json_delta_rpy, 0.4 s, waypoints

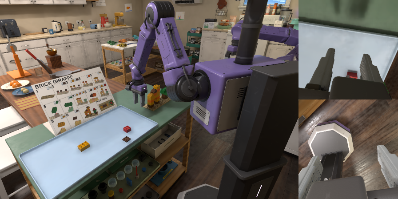R 355 -260 291, 0 0 -100, 0 -100 0, 94. L 426 318 117, 1 0 -100, -89 -45 0, 45. Base. Camera -465 564 618, 84 -29 -46, -34 -94 -2

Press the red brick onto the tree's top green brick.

{"right": {"position": {"x": 0.0, "y": 0.0, "z": -0.2}, "rotation": {"roll": -0.1, "pitch": 0.0, "yaw": 0.0}}, "left": {"position": {"x": -88.1, "y": 100.4, "z": -50.4}, "rotation": {"roll": 0.0, "pitch": 0.2, "yaw": -1.3}}, "base": {"forward": 0.1, "left": -0.1, "turn_left": 0.0}}
